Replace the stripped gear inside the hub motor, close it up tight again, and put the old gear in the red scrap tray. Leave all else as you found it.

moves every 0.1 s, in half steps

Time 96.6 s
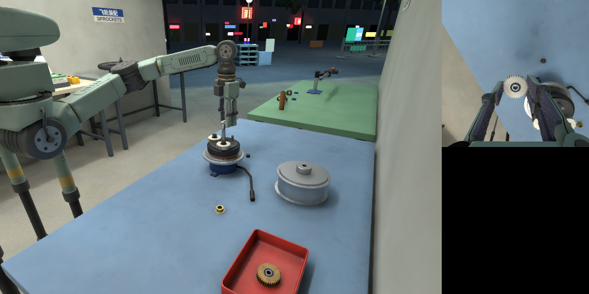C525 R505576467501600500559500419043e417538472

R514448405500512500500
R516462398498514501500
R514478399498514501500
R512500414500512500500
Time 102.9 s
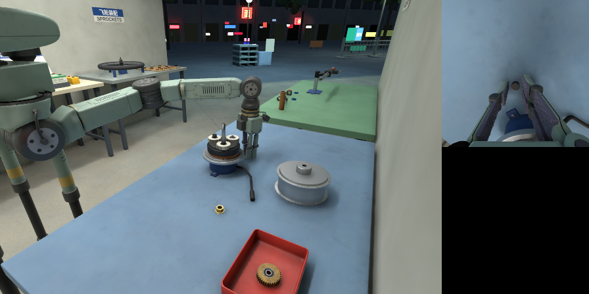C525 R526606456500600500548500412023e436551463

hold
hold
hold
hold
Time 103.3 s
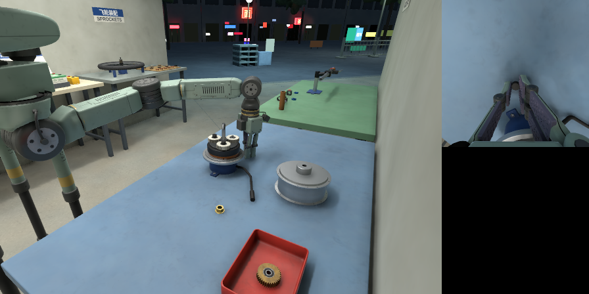C525 R526606456500600500548500412014e436551463

hold
R500494500
R500482500
R499462498
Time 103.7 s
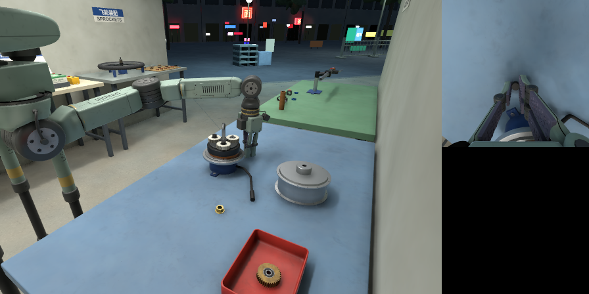C525 R526604456500600500548500412014e436551463

R497440497
R494422492
R488406489
R479402481
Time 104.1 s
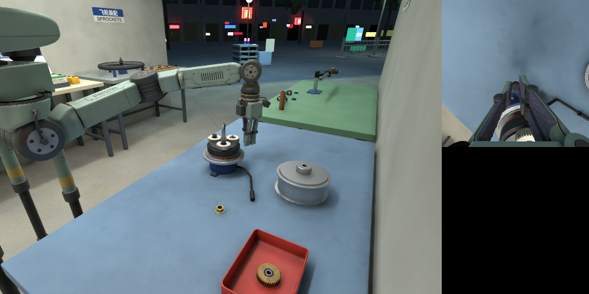C525 R524589454500600500548500412014e435543462

R468404472
R458420459
R448440450e468474514
R445468450
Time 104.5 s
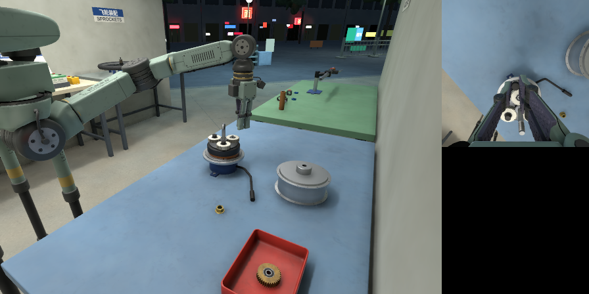C525 R516572446501600500548500412014e430534463

R455498459
R471518472
R487526488
R496522495
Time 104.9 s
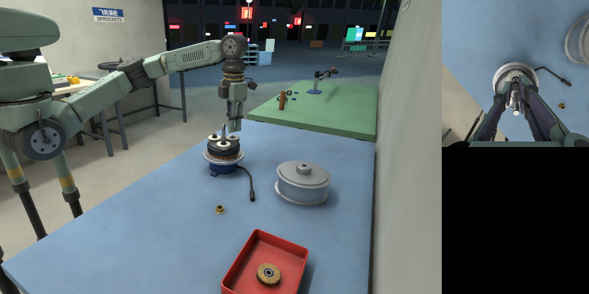C525 R509574440500600500548500412014e426535466

hold
hold
hold
R501506502
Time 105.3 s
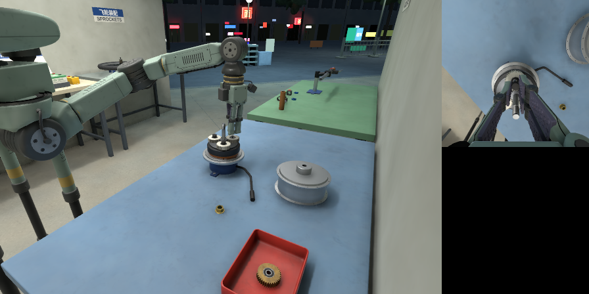C525 R509575440500600500548500412014e426536466

R501512502
R500516500
R500516500
R500516500
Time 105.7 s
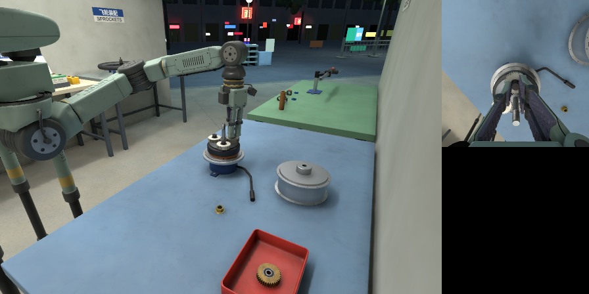C525 R509578440500600500548500412014e426537467

R500518500
R500522500
R500528500
R500530500
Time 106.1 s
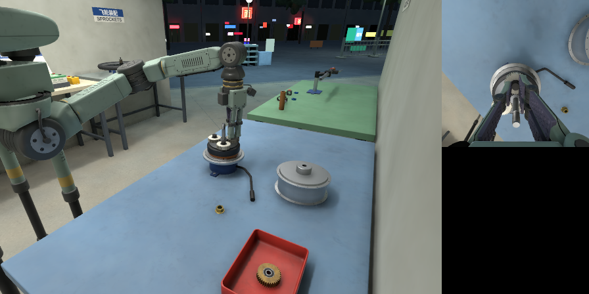C525 R509578440501600500548499412014e425537467

hold
hold
R500520500
R500512500
R500504500
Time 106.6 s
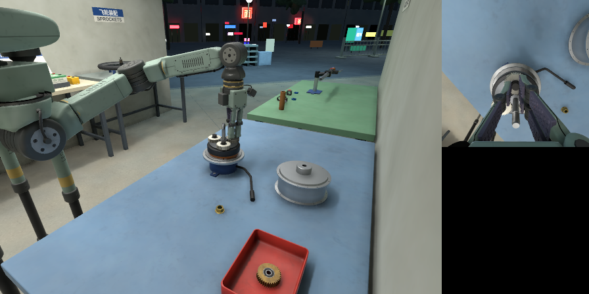C525 R510578440501600500548500412013e425537467

R500498500
R500496500
hold
hold
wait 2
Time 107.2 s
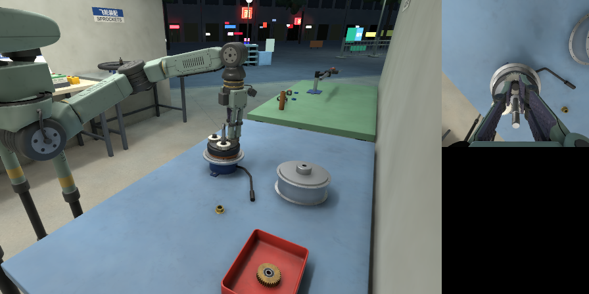C525 R510578440500600500548500412013e425537467

R500496500500500500540
R500496500500500500540
R500498500500500500540
R500500500500500500536
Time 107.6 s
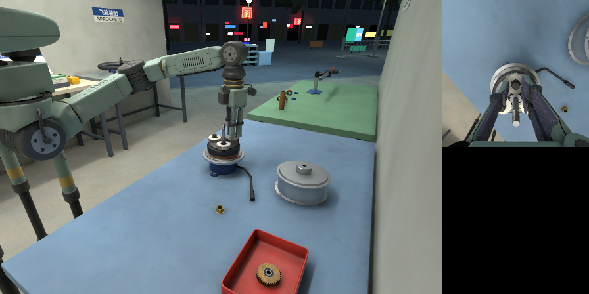C525 R510578440500600500548500412028e425537467

hold
hold
hold
R500502500
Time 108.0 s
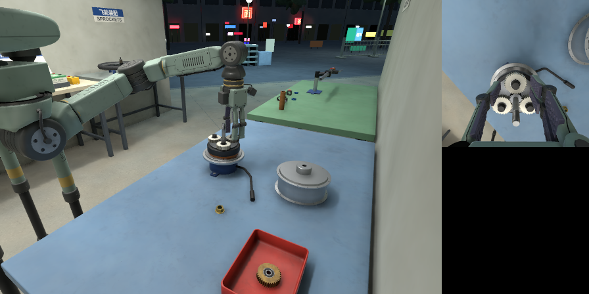C525 R510578440500600500548500412056e425537467

hold
R500500500
R500494500
R500482500
R506468495500502497500
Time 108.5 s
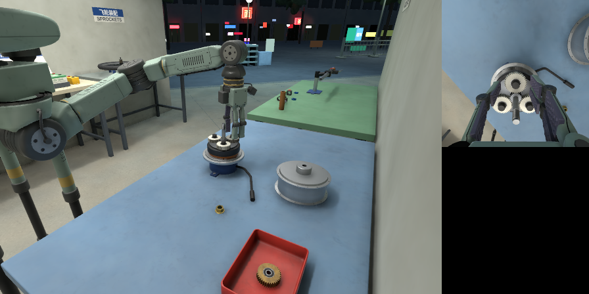C525 R510576440500600500548500412056e425536467

R518454485501506492500
R538452468502510480500
R558458451503516469500
R573468438505520459500
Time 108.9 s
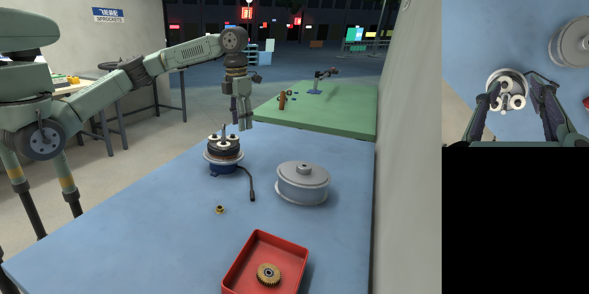C525 R517567434513599500541495409056e428532464

R578478434505522456500
R580488433507522455500
R581498432510522455500
R578506434511520457500
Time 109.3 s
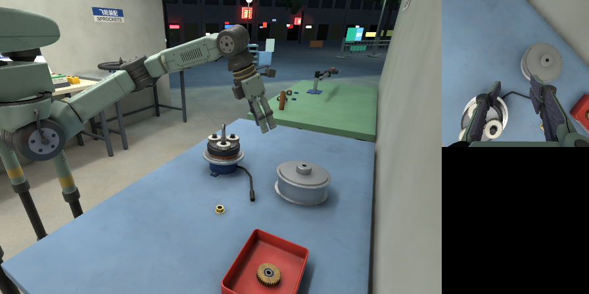C525 R533564421542591502525490404056e431533461

R580510430511520454500
R580518433512518456500
R580528433514518454500
R569540442513516460500
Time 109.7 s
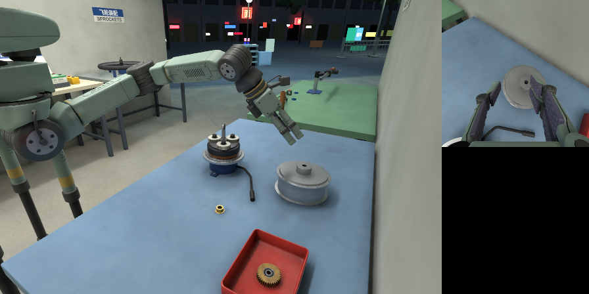C525 R550567407568573503509495401056e437537458

R554554452511512467500
R535556468508508478500
R517544483504504489500
R503526495
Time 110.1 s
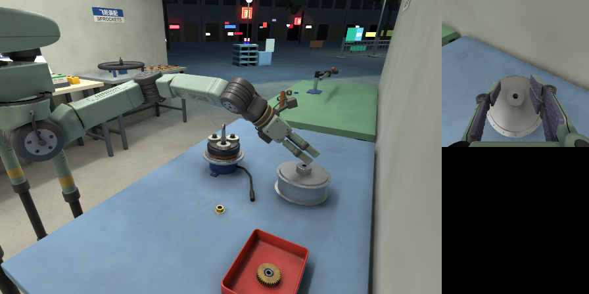C525 R558577400579561502503500400056e441544457

R499514498
hold
hold
hold
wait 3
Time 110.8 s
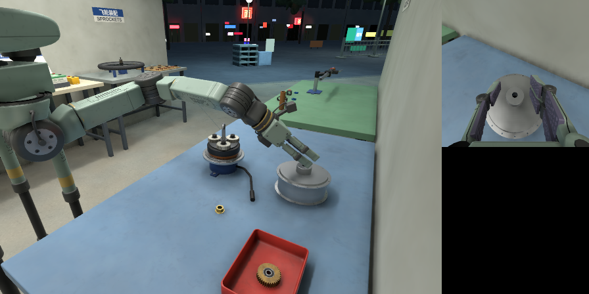C525 R558578400579561502503500400056e441545457

R501508502
R501516502
R501526502
R500530500
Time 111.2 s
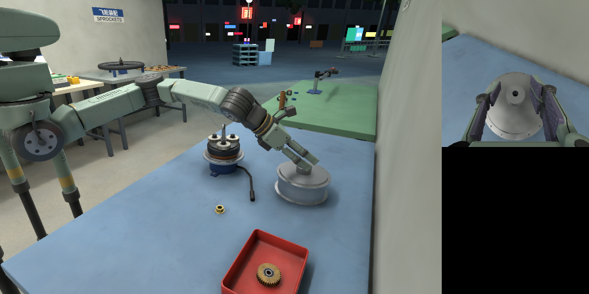C525 R558582400579561502503500400056e441547457

R500530500
R500524500
R500512500
hold
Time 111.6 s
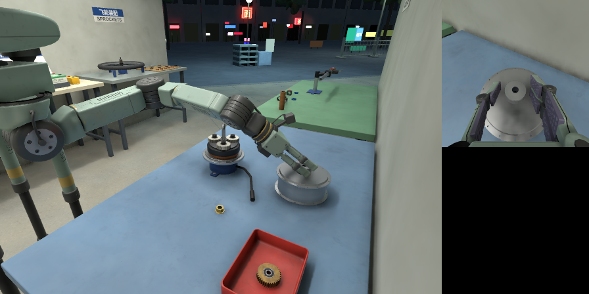C525 R558586400579561502503500400056e441549458

hold
R500500500500500500460
R500500500500500500460
R500500500500500500460
R500500500500500500460
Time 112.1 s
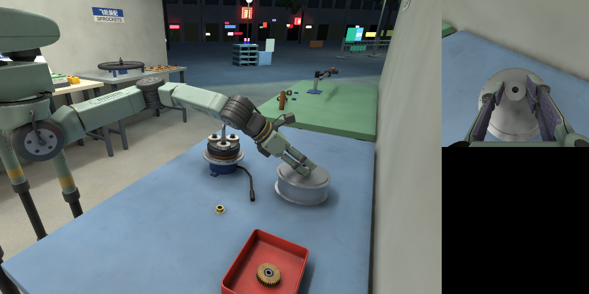C525 R558586400579561502503500400042e441549458

R500500500500500500460
R500500500500500500490
R500500500500500500490
R500500500500500500490
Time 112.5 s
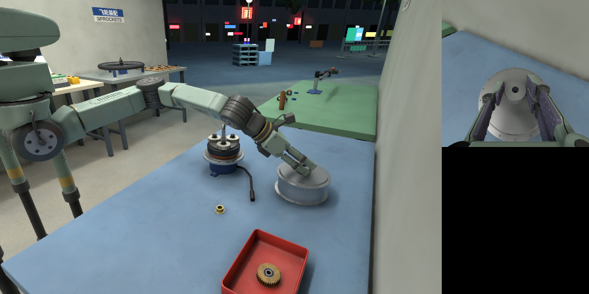C525 R558586400579561502503500400042e441549458

R500498500
R500486500
R498470501
R495438504
